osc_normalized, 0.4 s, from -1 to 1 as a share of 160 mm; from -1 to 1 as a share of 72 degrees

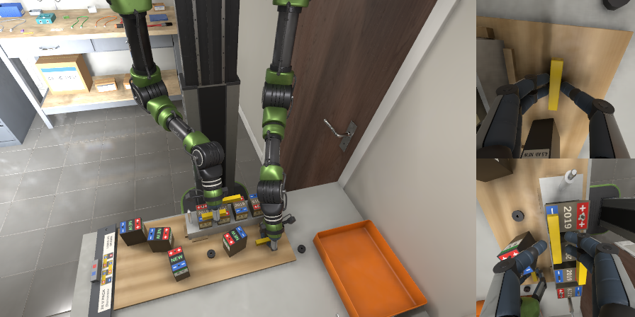R 407 -94 146, -5 0 -100, -100 0 5, 27, tips 0 -22 146, 12 22 147, -12 22 147. L 503 86 31, -5 0 -100, 100 0 -5, 15, tips 0 15 144, 12 -17 146, -12 -17 147. Base. Camera 852 -163 901, -65 21 -73, 27 96 4

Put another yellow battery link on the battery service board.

[0.002, 0.000, -0.042, 0.000, 0.000, 0.000, 0.80, 0.000, 0.037, 0.000, 0.000, -0.035, 0.000, 0.000, -0.035, 0.000, 0.000, 0.000, 0.000, 0.000, 0.000, 0.000, 0.38, 0.000, 0.072, 0.006, 0.000, -0.053, 0.000, 0.000, -0.054, -0.001, 0.000, 0.000, 0.000]
